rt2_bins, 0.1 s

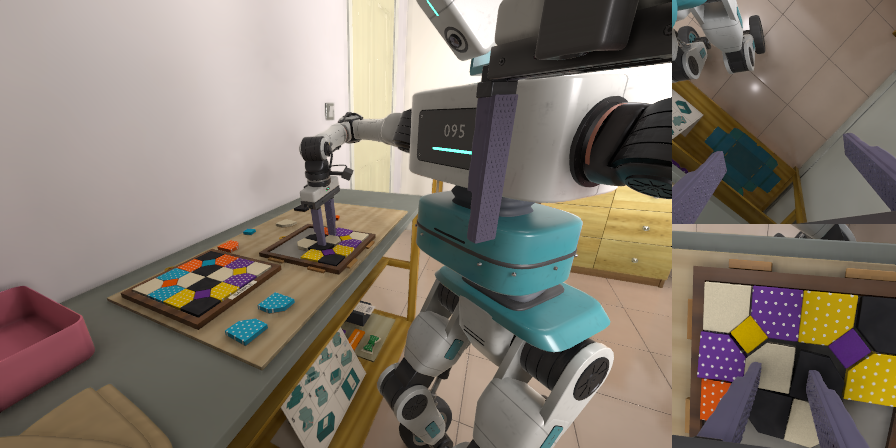R 256 -359 843, -12 -9 -99, 79 60 -15, 50. L 321 300 1081, 0 0 -100, 0 100 0, 128. Base. Camera 534 411 1180, -35 -87 -34, -92 38 -4

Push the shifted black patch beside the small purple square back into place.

0 127 128 129 129 128 133 155 128 128 128 128 128 128 0 128 128 128
